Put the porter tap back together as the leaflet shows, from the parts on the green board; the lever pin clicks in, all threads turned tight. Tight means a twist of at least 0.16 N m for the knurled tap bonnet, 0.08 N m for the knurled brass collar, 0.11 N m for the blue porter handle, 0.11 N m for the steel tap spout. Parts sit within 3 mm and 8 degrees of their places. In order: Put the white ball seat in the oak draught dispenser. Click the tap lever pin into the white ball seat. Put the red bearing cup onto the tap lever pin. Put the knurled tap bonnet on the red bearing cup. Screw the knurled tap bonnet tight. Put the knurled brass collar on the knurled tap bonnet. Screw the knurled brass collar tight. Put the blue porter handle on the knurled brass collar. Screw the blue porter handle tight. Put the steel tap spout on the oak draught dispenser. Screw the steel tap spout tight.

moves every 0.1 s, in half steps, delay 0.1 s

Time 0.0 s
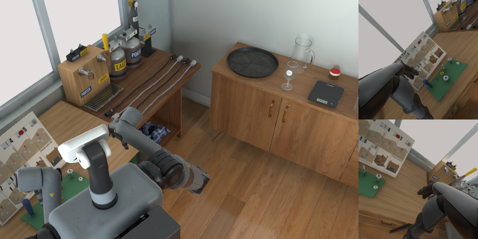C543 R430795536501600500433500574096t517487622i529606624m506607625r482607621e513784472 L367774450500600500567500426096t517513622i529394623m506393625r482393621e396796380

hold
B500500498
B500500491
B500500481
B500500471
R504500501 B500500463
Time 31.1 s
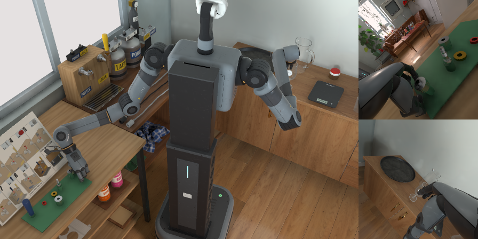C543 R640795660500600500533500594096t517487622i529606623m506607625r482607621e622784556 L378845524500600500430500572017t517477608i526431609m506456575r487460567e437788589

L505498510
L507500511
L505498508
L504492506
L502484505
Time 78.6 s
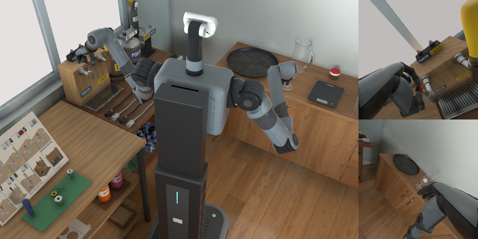C543 R627795625501600500533500594096t517487622i529606623m506607625r482607621e610784521 L376776654498600498590501456005t518470608i525441609m506456565r487458558e454786607

L500528500
L501526498
L501520498
L500512500
hold
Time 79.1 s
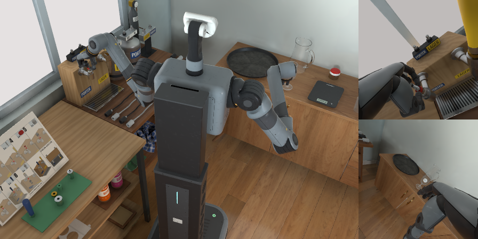C543 R628795625500600500533500594096t517487622i529606623m506607625r482607621e610784521 L376782654498600498590501456005t518470608i525441609m506456565r487458558e456788604

L500502500
hold
hold
hold
hold
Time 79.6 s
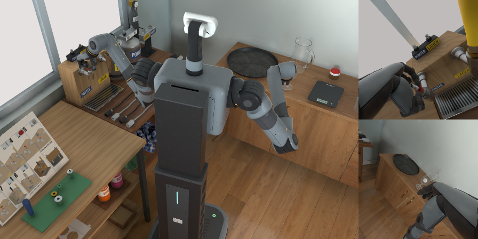C543 R628795625500600500533500594096t517487622i529606623m506607625r482607621e610784521 L376783654498600498590501456005t518470608i525441609m506456565r487458558e457788604

hold
Lt501498499i500502499
Lt499500500i500501500
Lt500501500i500499500
Lt500502500i500498500
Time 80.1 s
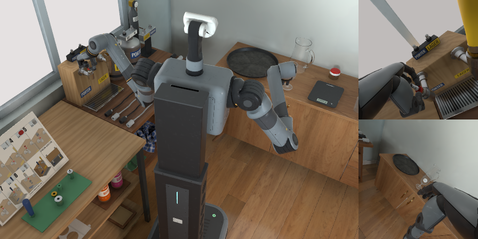C543 R628795625500600500533500594096t517487622i529606623m506607625r482607621e610784521 L377783654498600498590501456006t517471608i525441609m506456565r487458558e457788604

Lt500503500i500497500
Lt500503500i500497500
Lt500504500i500493500m500500504r500501503
L500498500t500502500m500500506r500501505
L500490500m500500507r500501505
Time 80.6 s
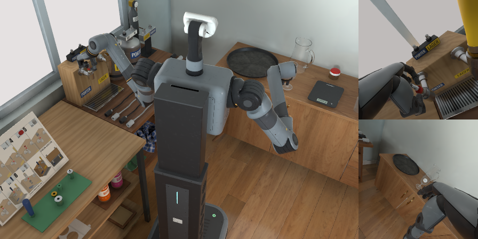C543 R628795625500600500533500594096t517487622i529606623m506607625r482607621e610784521 L376783654498600498590501456014t517476608i526434609m506456568r487459560e457788604

L500482500m500500505r500501505
L500466500m500500503
L500452500m500500502
L500442500r500500501
L500440500r500500501
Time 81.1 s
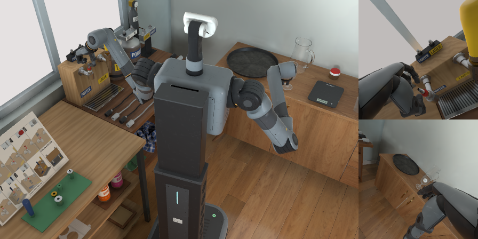C543 R628795625500600500533500594096t517487622i529606623m506607625r482607621e610784521 L377774654498600498590501456015t517476608i526432609m506456574r487460566e454786607

L500452500
L500468500
L500484500
hold
hold
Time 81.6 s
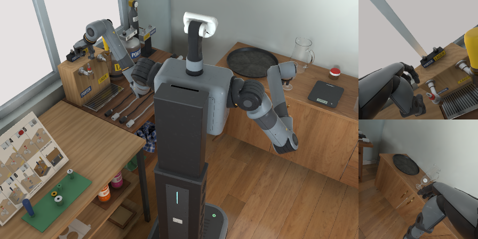C543 R628795625500600500533500594096t517487622i529606623m506607625r482607621e610784521 L377765654498600498590501456015t517476608i526432609m506456575r487460567e450781613

hold
hold
hold
hold
Lt500500501i500499502m500500501
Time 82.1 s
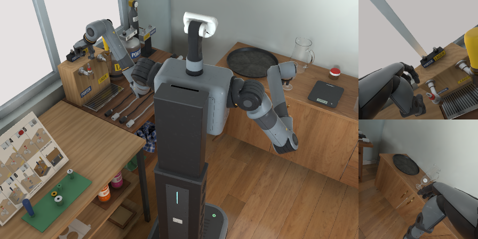C543 R628795625500600500533500594096t517487622i529606623m506607625r482607621e610784521 L377765654498600498590501456015t517476608i526432609m506456575r487460567e450781613

Lt500506508i501491510m500499512
Lt499519514i502477515m500485534
Lt500528513i503470511m500462545
Lt500528506i502476503m500443534
Lm500458516
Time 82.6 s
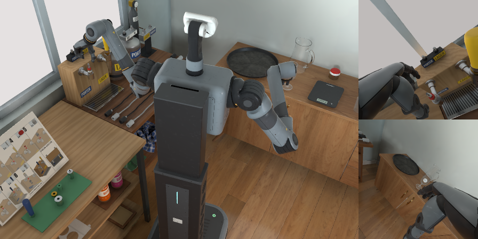C543 R628795625500600500533500594096t517487622i529606623m506607625r482607621e610784521 L377765654498600498590501456066t516499623i528403625m506431618r487460567e450781613

Lt501509499i501494499m500474502
Lm500489499
hold
hold
L494504487500498500500t500491502i499505502m500505500
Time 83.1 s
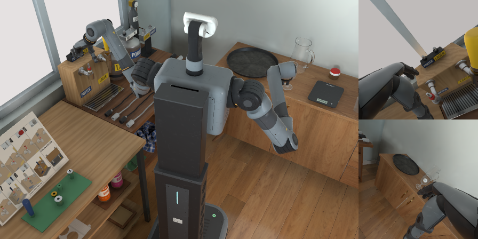C543 R628795625500600500533500594096t517487622i529606623m506607625r482607621e610784521 L377765654498600498590501456096t517513622i529394623m506394625r487460567e450781613

L484508473500494500500t499486502i499511501m500511500
L474518448500488500500t499487501i499511501m500511500
L468528424500484500500i499511500m500511500
L467538405500480500500t500496500i499511500m500511500
L469546393500478500500t500501499i499511500m500512500e505534446
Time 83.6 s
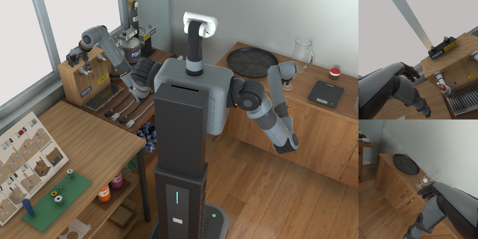C543 R628795625500600500533500594096t517487622i529606623m506607625r482607621e610784521 L371770640498600498594501466072t517497626i528409625m506408625r487460567e449784608

L477548387500476500500t500513498i499510500m500512500
L483548385500476500500t500503500i500499500m500501500
L486550386500476500500t501487500i500501500m500502499r500500498
L490550388500476500500t500495500i500505500m500504500r500500501
L493548387500476500500t500495499i500504500m500505500r500500501
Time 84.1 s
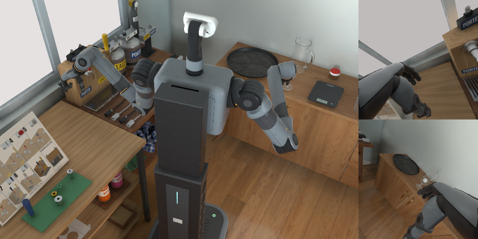C543 R628795625500600500533500594096t517487622i529606623m506607625r482607621e610784521 L365783609499600498599501487061t517495625i527418625m506418624r487460566e454793594

L491546384498476499500t500494499i500504499r500500501
L491542384498474499500t500490500m500501500
L490538383500474500500t500498500i500502500m500502500
L490534381500474500500t500490500i500506500m500506499r500500498
L490534381500474500500t500498500i500500501m500500499r500500499
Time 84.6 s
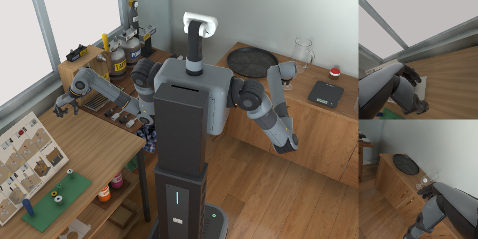C543 R628795625500600500533500594096t517487622i529606623m506607625r482607621e610784521 L363795577500600499599500511049t517489624i526423625m506424625r487460567e459797582

L490532381500474500500i500499500m500499500r500500501e497502486
L490532381500476500500t500499500i500497500m500497501r500500501e483494528
L490534381498476499500e465486553
L493538385498476499500e458488540
L495540385498476499500e466496500
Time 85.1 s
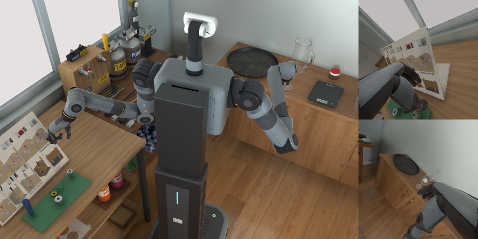C543 R628795625500600500533500594096t517487622i529606623m506607625r482607621e610784521 L360804544500600500594500534045t517484624i526423625m506423625r487460567e456796583

L497540382498478499500e474504467
L499542380499480502500
L502544384499480502500
L506544385498480499500
L507546388498482499500
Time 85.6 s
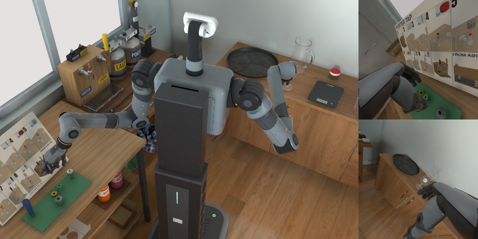C543 R628795625500600500533500594096t517487622i529606623m506607625r482607621e610784521 L360816511500600500585499553044t517484624i526423625m506423625r487460567e448797575

L510544397499486502500
L511540412499488502500
L510530438498492499500e504502461
L507518464498496499500
L501508485
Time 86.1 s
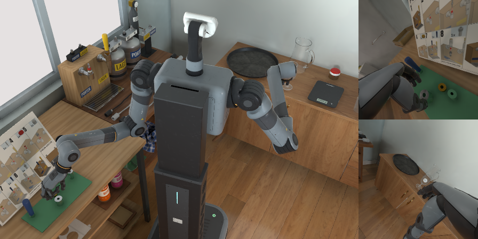C543 R627795624500600500533500594096t517487622i529606623m506607625r482607621e610784521 L363826488501600500579499562044t517484624i526423625m506423625r487460567e446797562

hold
L500500500
hold
hold
hold
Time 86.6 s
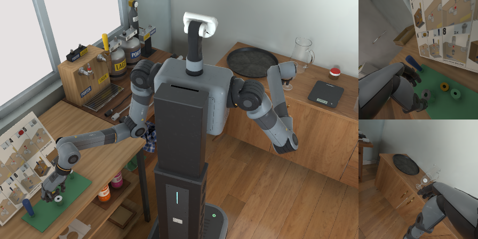C543 R628795625501600500533500594096t517487622i529606623m506607625r482607621e610784521 L363827487500600500578500562044t517484624i526423625m506423625r487460567e446797560

hold
L499510502
L500522504
L501536503
L499544502
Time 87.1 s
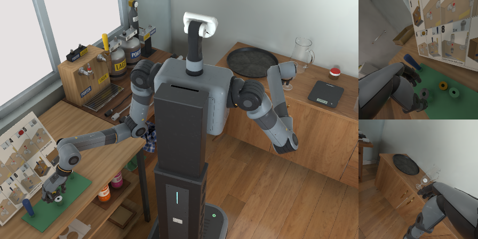C543 R628795625500600500533500594096t517487622i529606623m506607625r482607621e610784521 L363830487500600500578500562044t517484624i526423625m506423625r487460567e447797561

L499538502
L500526500
hold
L501502498
L500500500
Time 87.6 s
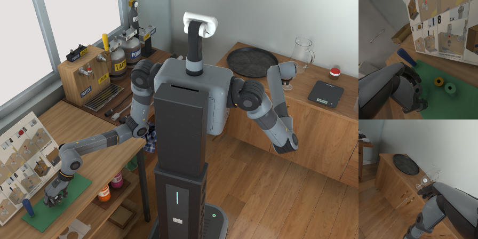C543 R628795625500600500533500594096t517487622i529606623m506607625r482607621e610784521 L363837487500600500578500562044t517484624i526423625m506423625r487460567e448798561

hold
hold
hold
hold
Lt500494500i500505500m500506500
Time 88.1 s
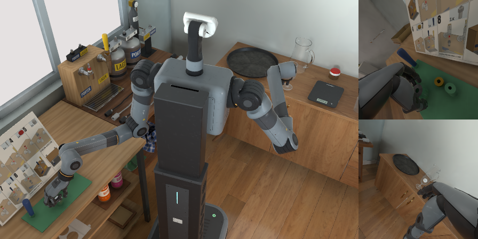C543 R628795625500600500533500594096t517487622i529606623m506607625r482607621e610784521 L363837487500600500578500562044t517484624i526423625m506423625r487460567e448798561

hold
Lt500494500i500505500m500506500
Lt500495500i499505500m500506500
Lt500495500i500505500m500506500
Lt500498500i499505500m500506500
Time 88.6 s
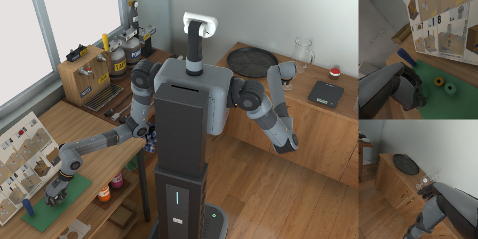C543 R628795625500600500533500594096t517487622i529606623m506607625r482607621e610784521 L363837487500600500578500562029t517477624i526430625m506431625r487460567e448798561

Lt500500499i499506500m500501500
Li499506500m500500499
Lt500492498i500502499m500504498
Lt501484497i500503498m500508497r500500497
Lt501482496i500505498m500508497
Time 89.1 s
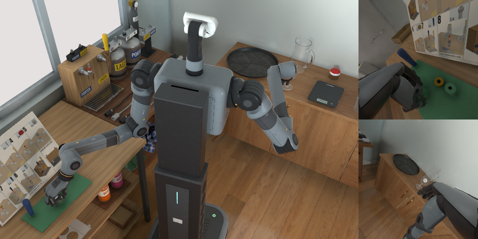C543 R627795625500600500533500594096t517487622i529606623m506607625r482607621e610784521 L363837487500600500578500562026t517477623i525435625m506433625r487460567e448798561

Lr500500497
L500496500t501485497m500509498r500500497
L500490500m500509497r500500497
L500482500i499507498r500500497
L500476500
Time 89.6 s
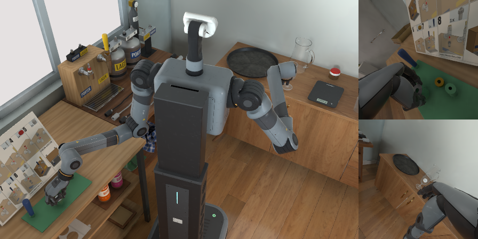C543 R627795625501600500533500594096t517487622i529606623m506607625r482607621e610784521 L363836487500600500578500562025t517475624i525434625m506433625r487460561e448798561

L500476500t502484496r500499497
L500478500t502482495i499508498m500510496
L500484500t502480495i499509498m500511496r500499498
Lt502479494r500499498
Li499509497
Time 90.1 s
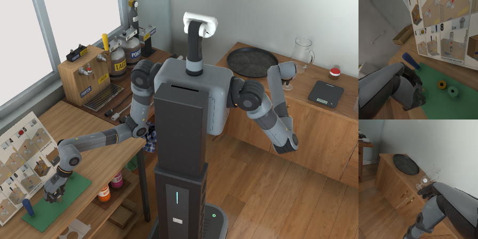C543 R628795625501600500533500594096t517487622i529606623m506607625r482607621e610784521 L364831487500600500578500562024t517475624i525434625m506434625r487458558e447798561

Lt502480494r500499499
hold
hold
L496496499
L483482500501500503500
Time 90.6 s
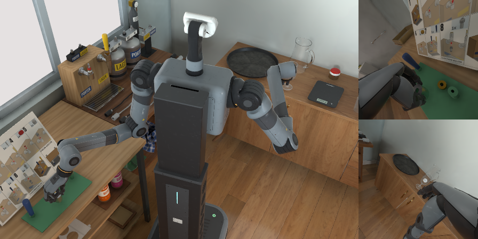C543 R628795625500600500533500594096t517487622i529606623m506607625r482607621e610784521 L363831487500600500578500562024t517474624i525434624m506433625r486457556e447798561

L463454503500500506500e478494485
L438422507499500508500e466488471
L416392514500500511500e455482456
L400362527501502515500e444474443
L394336544500506517500e439464435
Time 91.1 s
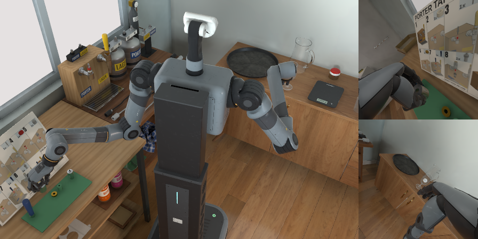C543 R628795625500600500533500594096t517487622i529606623m506607625r482607621e610784521 L347811490493600500578506562024t517474624i525434624m506433625r486457556e440795554

L395314566501512522500e432452430
L401302596502516524500e431442428
L415296628501522526500e433430428
L433298665504528529500e439422433
L458314706507536532500e448420438
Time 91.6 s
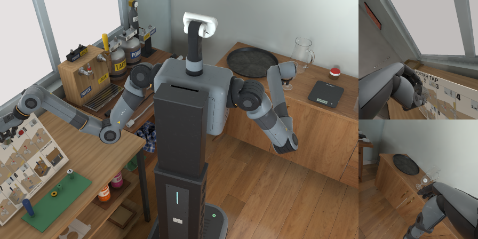C543 R627795625501600500533500594096t517487622i529606623m506607625r482607621e610784521 L320758516472596503584523550024t517474624i525434624m506433625r486457556e422781535

L490356731509540533500e464430448
L517412719511538529500e483448460
L532462680511532523500e499470468
L535494632511526517500e509486476
L530508588510518512500e511494481
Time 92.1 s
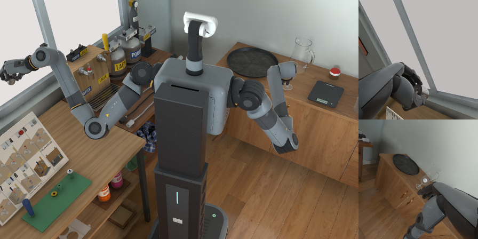C543 R628795625501600500533500594096t517487622i529606623m506607625r482607621e610784521 L321731571453586520587542525024t517474624i525434624m506434625r486457556e413764522

L521508554507512509500e509498486
L511504528m500512495e505498493
hold
hold
L501500498
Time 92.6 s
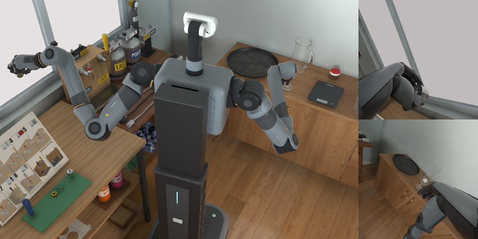C543 R628795625501600500533500594096t517487622i529606623m506607625r482607621e610784521 L324733582450582527587546520024t517475624i525434624m506434625r486457556e415762519

hold
hold
hold
L501502509500502500500
L505508532499506497500
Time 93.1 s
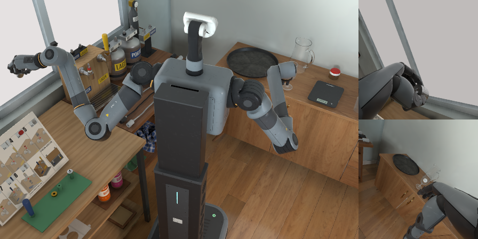C543 R627795625500600500533500594096t517487622i529606623m506607625r482607621e610784521 L324733582450582527587546520024t517475624i525434624m506434625r486457556e415763519

L514518571495512492500e474488518
L528528610490518486500e459478530
L545536638487522483500e451472542
L563542653486526480500e446466555
L579546657482526479500e444462565
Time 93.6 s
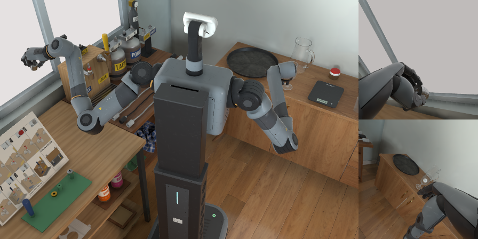C543 R627795625501600500533500594096t517487622i529606623m506607625r482607621e610784521 L333740609464589527593536503024t517475624i525434624m506434625r486457556e407759526

L594548650480526478500e446458576
L605548637478524479500e453458581
L610548617476520478500e461458584
L608548595476518478500e470460581
L597544572477514481500e479464569
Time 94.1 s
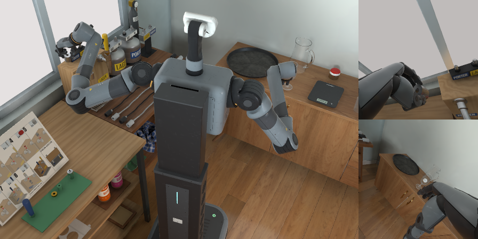C543 R628795625501600500533500594096t517487622i529606623m506607625r482607621e610784521 L361755646488599512596515477024t517475624i525434624m506434625r486457556e393747547

L582536549482510485500e487472553
L558524528487508489500
L531512514492504493500
L509504503497502497500
hold
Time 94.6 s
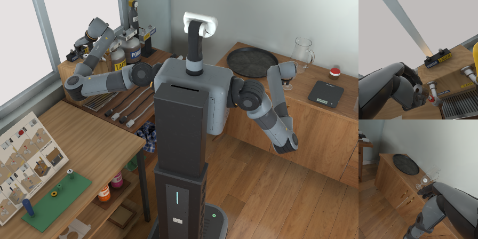C543 R628795625501600500533500594096t517487622i529606623m506607625r482607621e610784521 L378762655499600499595501469024t517475624i525434624m506434625r486457556e390741560

hold
hold
hold
hold
hold
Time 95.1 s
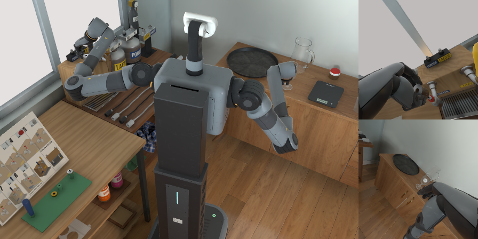C543 R627795625500600500533500594096t517487622i529606623m506607625r482607621e610784521 L377762655499600499595501469024t517475624i525434624m506434625r486457556e390741560

hold
hold
hold
hold
hold
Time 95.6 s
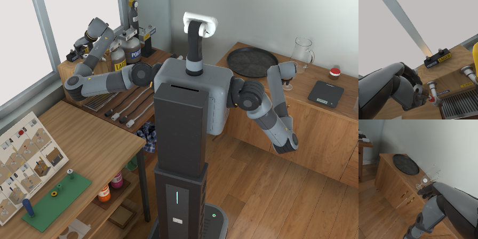C543 R627795625501600500533500594096t517487622i529606623m506607625r482607621e610784521 L377762655499600499595501469024t517475624i525434624m506434625r486457556e390741560

hold
L504504500498500499500
L506510500496500500500
L506514500496500500500
L503516499
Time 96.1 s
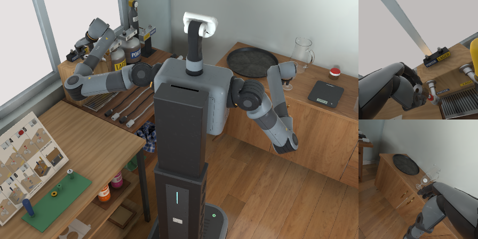C543 R627795625501600500533500594096t517487622i529606623m506607625r482607621e610784521 L378764655499600497595500469024t517475624i525434624m506434625r486457556e390741561

L500516500
L500516500
L500522500
L500528500
L501534498
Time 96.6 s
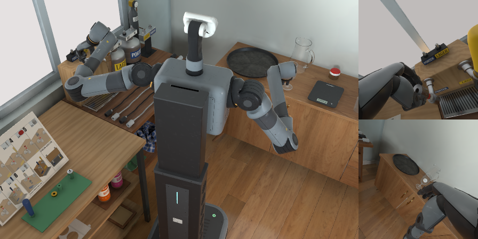C543 R627795625501600500533500594096t517487622i529606623m506607625r482607621e610784521 L378770655499600497595500469024t517475624i525434624m506434625r486457556e390741560

L501536498e501502492
L502532501e500500494
L502526501e501502498
L500520500e501502498
L500514500
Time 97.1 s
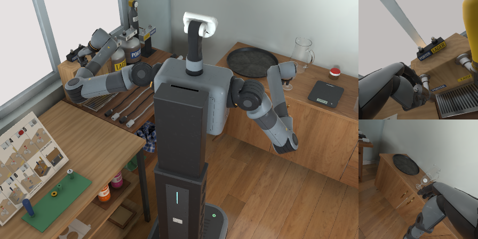C543 R627795625501600500533500594096t517487622i529606623m506607625r482607621e610784521 L378778655499600497595500469024t517475624i525434624m506434625r486457556e390742559

hold
hold
hold
hold
hold
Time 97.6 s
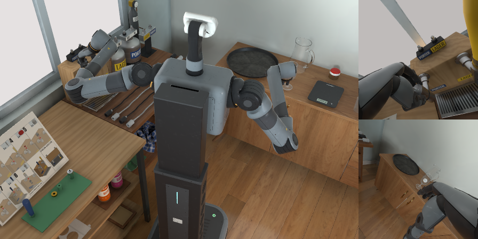C543 R627795625500600500533500594096t517487622i529606623m506607625r482607621e610784521 L378779655499600497595500469024t517474623i525434624m506434625r486457556e390743558

Lt501481495m500513495
hold
hold
L503502499498528499500
L503502499498558499500
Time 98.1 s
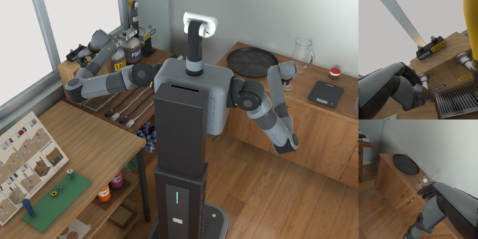C543 R627795625500600500533500594096t517487622i529606623m506607625r482607621e610784521 L378779655499600497594500466024t517474624i525434624m506434625r486457556e390743558

L503502499501580498500e514522439
L503504497501594498500e518530439
L501504496500602500500
L501504496500602500500
L499504497501602498500
